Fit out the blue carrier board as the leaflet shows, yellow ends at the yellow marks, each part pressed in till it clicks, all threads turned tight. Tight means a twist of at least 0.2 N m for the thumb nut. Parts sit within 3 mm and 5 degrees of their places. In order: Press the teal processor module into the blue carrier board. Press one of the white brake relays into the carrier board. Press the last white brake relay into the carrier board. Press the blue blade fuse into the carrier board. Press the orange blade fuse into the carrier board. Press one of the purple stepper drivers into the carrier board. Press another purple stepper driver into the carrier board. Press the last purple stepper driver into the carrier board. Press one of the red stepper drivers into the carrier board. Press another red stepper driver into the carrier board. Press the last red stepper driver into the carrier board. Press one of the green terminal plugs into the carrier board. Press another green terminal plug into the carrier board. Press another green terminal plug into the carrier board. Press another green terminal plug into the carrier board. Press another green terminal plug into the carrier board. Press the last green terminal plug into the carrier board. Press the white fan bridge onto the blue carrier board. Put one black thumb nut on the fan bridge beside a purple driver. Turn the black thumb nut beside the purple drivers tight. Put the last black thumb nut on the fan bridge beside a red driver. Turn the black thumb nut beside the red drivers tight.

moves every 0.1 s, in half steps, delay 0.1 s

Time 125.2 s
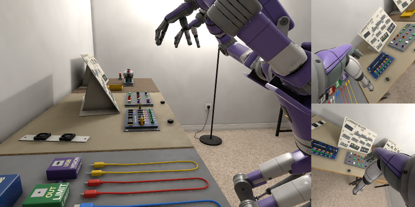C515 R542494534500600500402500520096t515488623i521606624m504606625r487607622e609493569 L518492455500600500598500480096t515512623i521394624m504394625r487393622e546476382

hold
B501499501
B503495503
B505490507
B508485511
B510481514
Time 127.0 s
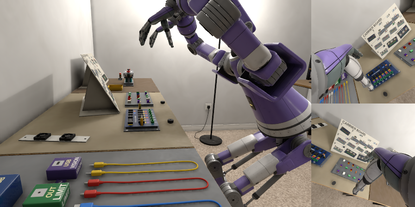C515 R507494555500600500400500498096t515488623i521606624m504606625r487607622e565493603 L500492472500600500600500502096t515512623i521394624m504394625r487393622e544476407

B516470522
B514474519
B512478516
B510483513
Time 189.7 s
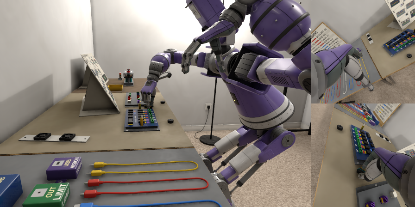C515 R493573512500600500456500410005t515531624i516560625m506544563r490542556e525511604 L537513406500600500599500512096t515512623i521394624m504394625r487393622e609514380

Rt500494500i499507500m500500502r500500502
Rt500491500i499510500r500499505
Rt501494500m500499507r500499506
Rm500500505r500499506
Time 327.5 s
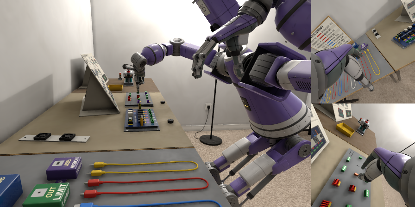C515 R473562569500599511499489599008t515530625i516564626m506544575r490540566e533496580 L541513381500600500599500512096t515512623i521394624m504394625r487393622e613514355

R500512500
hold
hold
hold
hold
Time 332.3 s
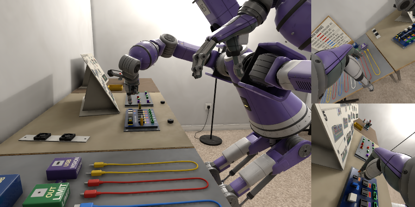C515 R470562489499599512500488599000t515535625i517551625m507545563r489543555e513497515 L541513381500600500599500512096t515512623i521394624m504394625r487393622e613514355

hold
hold
R500500500
hold
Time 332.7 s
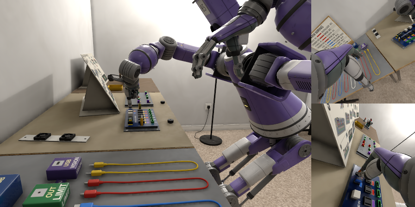C515 R470565489499599512499488599000t515536625i517551625m507545563r489543555e513498515 L541513381500600500599500512096t515512623i521394624m504394625r487393622e613514355

hold
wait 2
R502502502
R502504504
R502504504
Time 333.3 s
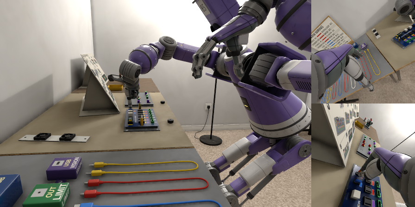C515 R470565489499599512499488599000t516536625i517551625m507545563r489543555e513498515 L541513381500600500599500512096t515512623i521394624m504394625r487393622e613514355

hold
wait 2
R500502500t503516495i501493497
R500506500i501493497
R500506500i501493497
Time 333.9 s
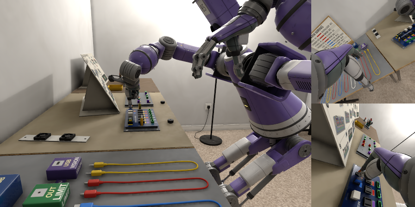C515 R471566490499599512499488599000t516536625i517551625m507545563r489543555e513498516 L541513381500600500599500512096t515512623i521394624m504394625r487393622e613514355

R500506500i501493497
R500506500i501493497
R500506500
R500506498
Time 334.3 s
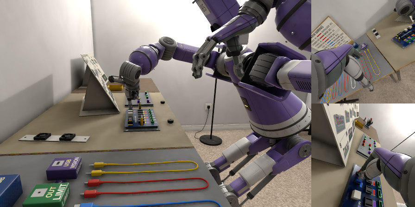C515 R471566490499599512499488599000t516536625i517551625m507545563r489543555e513498516 L541513381500600500599500512096t515512623i521394624m504394625r487393622e613514355

R500506496
R500506498
R500506502
R500506506
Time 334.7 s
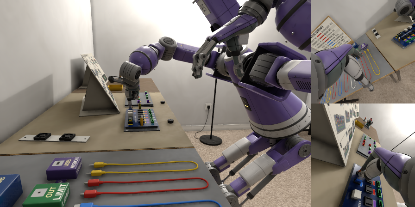C515 R471566490499599512500488599000t516536625i517551625m507545563r489543555e513499515 L541513381500600500599500512096t515512623i521394624m504394625r487393622e613514355

R500506506
R500506502
hold
R500508498
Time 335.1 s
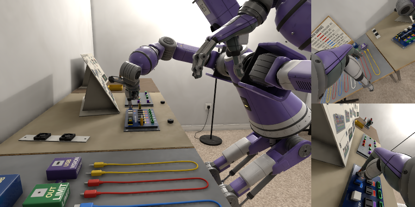C515 R471567490499599512499488599000t516537625i517551625m507545563r489543555e513498516 L541513381500600500599500512096t515512623i521394624m504394625r487393622e613514355

hold
R500508500
hold
Rt502516494i501493497
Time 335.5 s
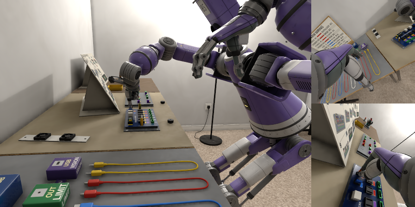C515 R471567490499599512500488599000t516537625i517551625m507545563r489543555e513499516 L541513381500600500599500512096t515512623i521394624m504394625r487393622e613514355

hold
R500508500t503519493i502491496
R500510500t503524490i503486493
Ri503485493
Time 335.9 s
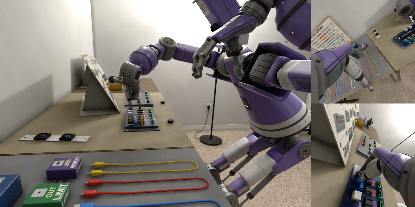C515 R471567490499599512499488599000t516537624i517551625m507545563r489543555e513499516 L541513381500600500599500512096t515512623i521394624m504394625r487393622e613514355

R500514500i502483492
R500514500t502519492i500479490
R500516500t503517493
R502518500i502479491
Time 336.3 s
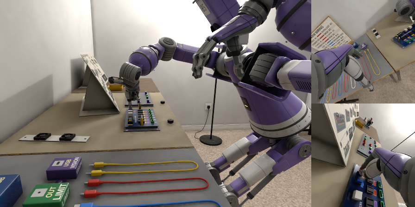C515 R470567490498599512500488599000t515542623i518555626m507545563r489543555e513499516 L541513381500600500599500512096t515512623i521394624m504394625r487393622e613514355

R504520500
hold
R502518500t502516493i502477489
R500520500
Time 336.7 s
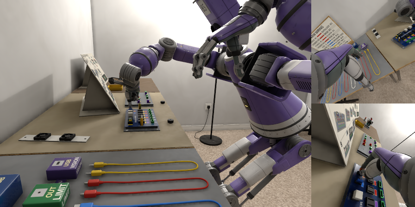C515 R470568490498599512500488599000t515543622i519555626m507545563r489543555e512500516 L541513381500600500599500512096t515512623i521394624m504394625r487393622e613514355

hold
R502520500
hold
hold
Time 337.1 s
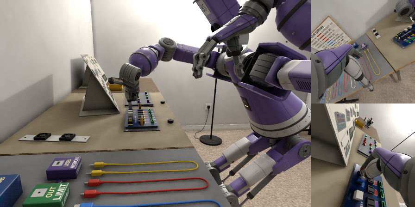C515 R470568490498599512500488599000t513543622i517555626m507545563r489543555e512500515 L541513381500600500599500512096t515512623i521394624m504394625r487393622e613514355

R502512500t503512495i502479491
R502506500t502508497i501485494
R502504500t501503499i500495498
R502502500t499500500i498501500
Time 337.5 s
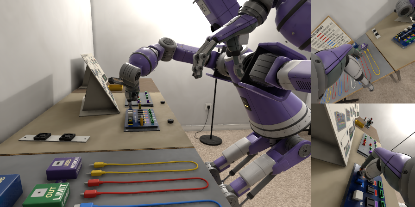C515 R470568490499599512500488599000t514543622i519555626m507545563r489543555e512500515 L541513381500600500599500512096t515512623i521394624m504394625r487393622e613514355

Rt500499500i500501500
R502500500i500502500
R502490500492494498500t501498500i500502500
R500478502484486497500t501494500i500506499m500500502r500499502
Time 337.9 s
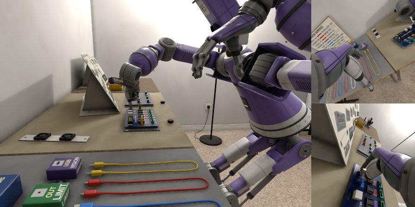C515 R470568490499599512499488599000t513541622i517558626m507545563r489543555e512499516 L541513381500600500599500512096t515512623i521394624m504394625r487393622e613514355

R498476502482486499500t502491501i499505499m500501504r500499505
R500482498486488499500i499503499m500500505
R500490496t501496502m500499507r501499505
Ri499499500m500498506r501499505
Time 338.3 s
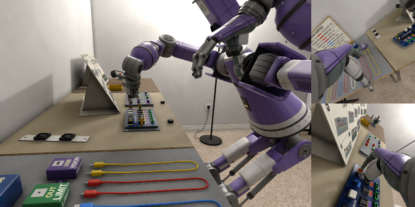C515 R471564490499600501490499599005t514534623i516563625m507545567r489542559e513495523 L541513381500600500599500512096t515512623i521394624m504394625r487393622e613514355

Rt500500501m500500503r501499505
Rt500502500i499498500m500500503r500499504
Rt500505500i500495500
hold
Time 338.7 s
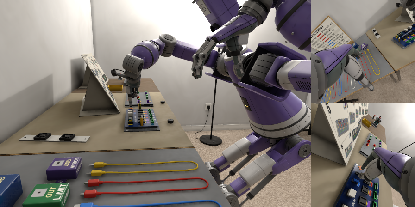C515 R471563489500600500489500599004t515533624i515562625m507544573r490540566e513494523 L541513381500600500599500512096t515512623i521394624m504394625r487393622e613514355

Rt501505500i501495500
Rt500505500i500495500
Rt500505500i500495500
Rt500504500i501495500
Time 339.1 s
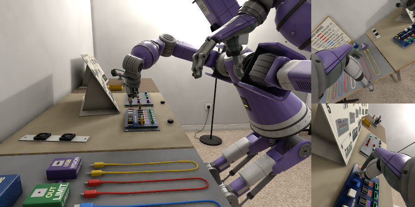C515 R471563489500600500489500599000t515538624i516556626m507544574r490540566e513494523 L541513381500600500599500512096t515512623i521394624m504394625r487393622e613514355

Rt501503499i501496499
Rt501508497i502491497m500500498r500500498
Rt501513495i502487495m500500497r500500497
R500502500t500505499i500495499m500500497
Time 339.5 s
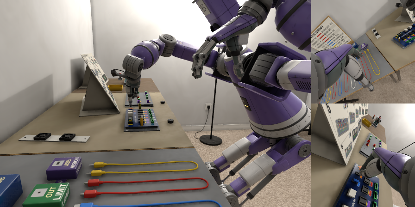C515 R471563489500600500489500599000t515541624i517553626m507544573r490540566e513494523 L541513381500600500599500512096t515512623i521394624m504394625r487393622e613514355

R500504500m500500497r500500497
R500504500m500500497r500500497
R500506500i501495498m500500497
R500508500m500500499r500501499
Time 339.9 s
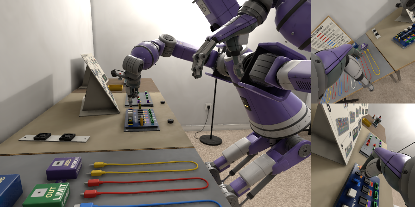C515 R471564489500600500489500599000t515541625i516552626m507544569r490540562e513495523 L541513381500600500599500512096t515512623i521394624m504394625r487393622e613514355

R500510500t501505498
R500510500t500502499i500501500m500500502r500500502
R500508500m500500504r500499503
R500506500m500500504r500499504
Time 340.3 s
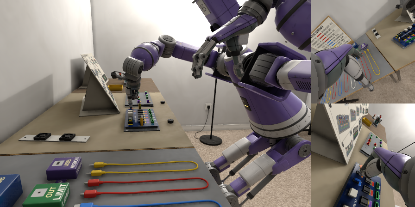C515 R471566489500600500489500599000t515539625i517550625m507544569r490541561e513496523 L541513381500600500599500512096t515512623i521394624m504394625r487393622e613514355

R500508500t500503499m500500504
R500508500r500500502
hold
R500502500r500500501
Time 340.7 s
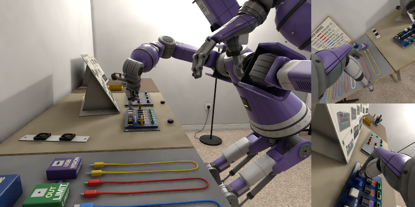C515 R471567489500600500489500599000t514539625i517550625m507544573r490540565e512497523 L541513381500600500599500512096t515512623i521394624m504394625r487393622e613514355

hold
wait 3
R500492500
R500484500
R500480500t500500499i499505501
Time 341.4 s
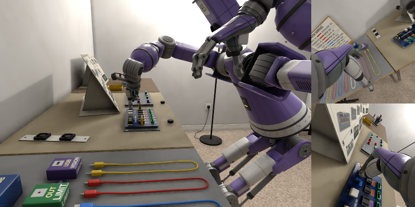C515 R470566489500600500489500599000t514539625i517550625m507544574r490540566e512496523 L541513381500600500599500512096t515512623i521394624m504394625r487393622e613514355

R500480502t500493499i498514502
R500480500t500489499i498517501
R500482500t500489500i498517501
R500488500t500493500
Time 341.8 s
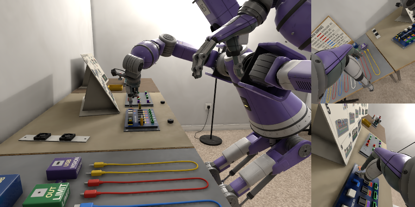C515 R471562489500600500489500599006t514531624i515562627m507544574r490540566e513494524 L541513381500600500599500512096t515512623i521394624m504394625r487393622e613514355

R500492500i500503499
Rt501500500
hold
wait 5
R500492502500496500500
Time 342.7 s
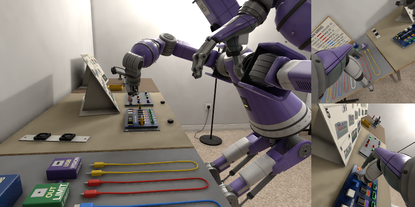C515 R471561489500600500489500599013t515528624i515567626m507544574r490540566e513493524 L541513381500600500599500512096t515512623i521394624m504394625r487393622e613514355

R500484504500492500500
R498474506500490500500
R498470506500488500500t500501500
R500476506500490500500e507478510
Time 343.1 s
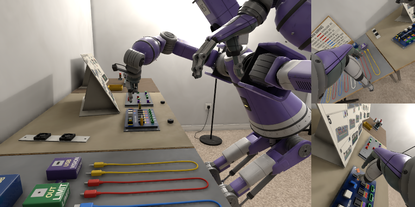C515 R470557490500600500483500599013t515528624i515567626m507544574r490540566e514491525 L541513381500600500599500512096t515512623i521394624m504394625r487393622e613514355

R500484504500492500500
hold
hold
hold
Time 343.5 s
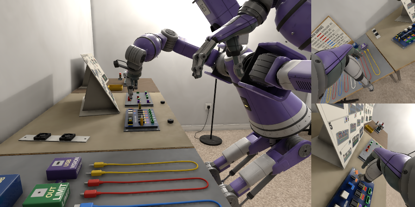C515 R470554491500600500479500598012t515528624i515567626m507544574r490540566e515488527 L541513381500600500599500512096t515512623i521394624m504394625r487393622e613514355

Rt500499500i500502500
Rt500490502i499512502
Rt499476502i499526501
Rt500468500i500533498
Rt500468497i501528495
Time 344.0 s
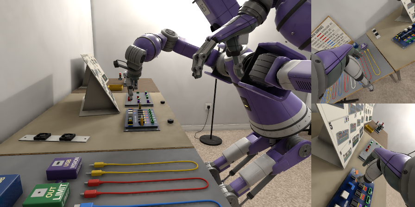C515 R470554491500600500479500598035t515514626i514584628m507544574r490540566e515488527 L541513381500600500599500512096t515512623i521394624m504394625r487393622e613514355

Ri501516496
hold
hold
hold
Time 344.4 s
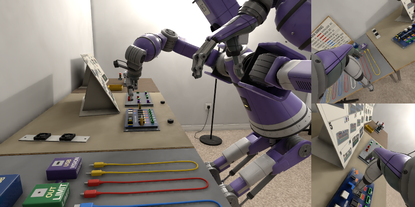C515 R470554491500600500479500598072t515488623i515606623m507544574r490540566e515488527 L541513381500600500599500512096t515512623i521394624m504394625r487393622e613514355

Ri500499500
hold
R502500504500496500500t500505501i500488502
R501500512500486500500t500511501i500484500
R503502520500478498500t500512501i500482494
R503504524500474498500t500511500i500486487
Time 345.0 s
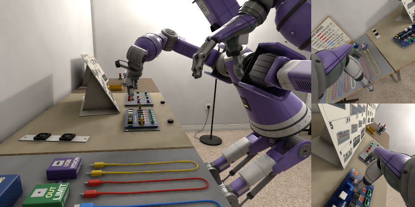C515 R471554493500600500470500595054t515497624i515589623m507544574r490540566e515487531 L541513381500600500599500512096t515512623i521394624m504394625r487393622e613514355

R503508522498470500500t500511495i501488484
R501512518500472500500t500512487i501489489
R499516514500474500500t501512483i502489495
R500518508500476500500t501509486i501492499
